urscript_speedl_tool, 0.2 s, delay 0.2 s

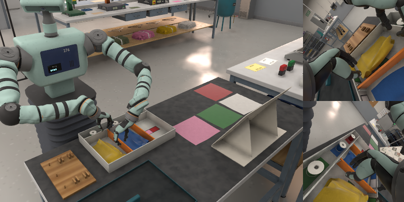R -238 762 1056, 0 100 -1, 77 0 64, 21, tips 12 23 104, 18 56 105, 4 56 105. L -141 760 949, 0 100 0, 77 0 64, 21, tips 13 -23 104, 18 -56 105, 3 -56 105. Base. Camera 856, 0 50 87, 100 0 0

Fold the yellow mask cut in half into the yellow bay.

speedl(in_tool([0.002, 0.005, -0.006, 0.00, 0.00, 0.00]), a=5) # right
rq_move(189) # right
set_thumb([0.000, 0.000, 0.000]) # right
set_index([0.000, 0.000, 0.000]) # right
set_middle([0.000, 0.000, 0.000]) # right
speedl(in_tool([-0.003, 0.004, -0.008, 0.00, 0.00, 0.00]), a=5) # left
rq_move(188) # left
set_thumb([0.000, 0.000, 0.000]) # left
set_index([0.000, 0.000, 0.000]) # left
set_middle([0.000, 0.000, 0.000]) # left
set_base([0.000, 0.000, 0.00])
